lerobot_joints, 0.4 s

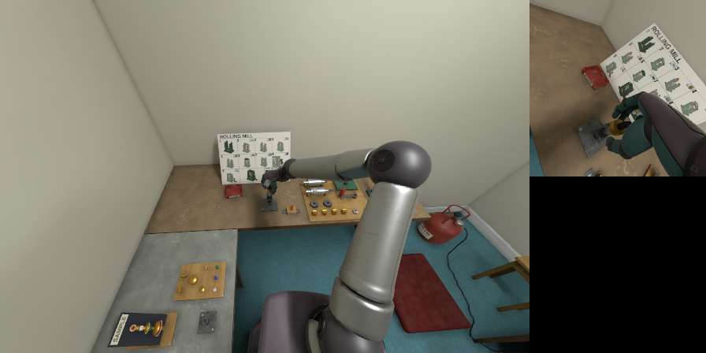R joints 14 46 40 96 -27 16 -12, 582 211 955, -1 -1 -100, 71 70 -1, 35, tips 15 22 124, 24 72 125, 6 72 126, -10 40 65, -21 39 60. Torso joints 724. Base. Camera 23 164 1611, 70 9 -71, 13 -99 0
{"j1.pos": 13.5, "j2.pos": 46.2, "j3.pos": 39.9, "j4.pos": 95.8, "j5.pos": -27.0, "j6.pos": 15.6, "j7.pos": -11.7, "grip.pos": 36, "thumb_x.pos": 15.1, "thumb_y.pos": 22.2, "thumb_z.pos": 124.3, "index_x.pos": 23.9, "index_y.pos": 71.7, "index_z.pos": 125.5, "middle_x.pos": 6.4, "middle_y.pos": 71.9, "middle_z.pos": 125.6, "ring_x.pos": -9.8, "ring_y.pos": 40.0, "ring_z.pos": 65.2, "little_x.pos": -21.1, "little_y.pos": 39.0, "little_z.pos": 59.6, "t1.pos": 723.8, "forward.pos": 0.0, "left.pos": 0.0, "turn_left.pos": 0.0}

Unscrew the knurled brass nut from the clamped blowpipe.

{"j1.pos": -26.6, "j2.pos": 36.7, "j3.pos": -5.0, "j4.pos": 99.8, "j5.pos": -30.9, "j6.pos": 8.9, "j7.pos": 42.2, "grip.pos": 36, "thumb_x.pos": 15.2, "thumb_y.pos": 21.8, "thumb_z.pos": 124.3, "index_x.pos": 23.9, "index_y.pos": 71.6, "index_z.pos": 125.5, "middle_x.pos": 6.5, "middle_y.pos": 71.7, "middle_z.pos": 125.5, "ring_x.pos": -9.8, "ring_y.pos": 40.1, "ring_z.pos": 65.4, "little_x.pos": -20.7, "little_y.pos": 39.0, "little_z.pos": 59.8, "t1.pos": 724.3, "forward.pos": -0.1, "left.pos": -0.1, "turn_left.pos": 0.0}
